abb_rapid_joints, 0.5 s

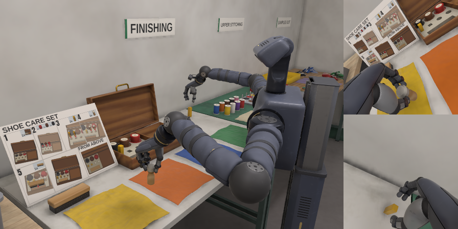R joints 90 81 -86 76 -109 62 -148, 540 -645 129, 0 1 -100, 83 -56 0, 43, tips 15 18 124, 23 75 125, 6 75 125, -10 40 66, -21 39 60. L joints 92 89 -81 131 80 -65 30, 430 320 155, 0 -1 -100, -97 26 0, 20, tips 16 -27 124, 24 -63 126, 6 -63 125, -10 -43 56, -22 -42 51. Torso joints 601. Base. Camera 85 1201 680, 28 -90 -33, -95 -31 3
T_ROB_R: MoveAbsJ [90.1,81.5,-85.9,75.5,-109.2,61.7,-148.0], vmax, fine, tool0;
T_ROB_R: g_MoveTo 42.6;
T_ROB_R: Set_thumb [15.4,17.8,124.0];
T_ROB_R: Set_index [23.4,75.4,125.4];
T_ROB_R: Set_middle [5.8,75.3,124.9];
T_ROB_R: Set_ring [-9.6,39.9,66.1];
T_ROB_R: Set_little [-21.4,39.1,59.7];
T_ROB_L: MoveAbsJ [92.0,89.3,-81.3,131.2,79.7,-65.1,30.2], vmax, fine, tool0;
T_ROB_L: g_MoveTo 20.4;
T_ROB_L: Set_thumb [16.4,-27.3,124.4];
T_ROB_L: Set_index [23.6,-62.9,125.6];
T_ROB_L: Set_middle [6.1,-62.5,124.8];
T_ROB_L: Set_ring [-10.0,-43.2,56.1];
T_ROB_L: Set_little [-21.8,-41.7,51.1];
Set_torso [600.7];
Set_base [0.0,0.0,0.0];

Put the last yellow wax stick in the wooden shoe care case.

T_ROB_R: MoveAbsJ [91.8,80.3,-94.5,69.7,-105.8,53.9,-150.6], vmax, fine, tool0;
T_ROB_R: Set_thumb [15.5,17.6,124.0];
T_ROB_R: Set_index [23.4,75.5,125.3];
T_ROB_R: Set_middle [5.8,75.4,124.9];
T_ROB_R: Set_ring [-9.7,40.0,66.2];
T_ROB_R: Set_little [-21.0,39.3,59.0];
T_ROB_L: MoveAbsJ [91.5,89.3,-80.7,131.2,79.9,-65.3,30.2], vmax, fine, tool0;
T_ROB_L: g_MoveTo 5.2;
T_ROB_L: Set_thumb [16.6,-40.3,121.3];
T_ROB_L: Set_index [22.3,-54.9,123.4];
T_ROB_L: Set_middle [6.6,-58.5,123.1];
T_ROB_L: Set_ring [-10.1,-43.4,56.0];
T_ROB_L: Set_little [-21.4,-41.7,51.1];
Set_torso [599.7];
Set_base [-0.2,0.0,0.0];
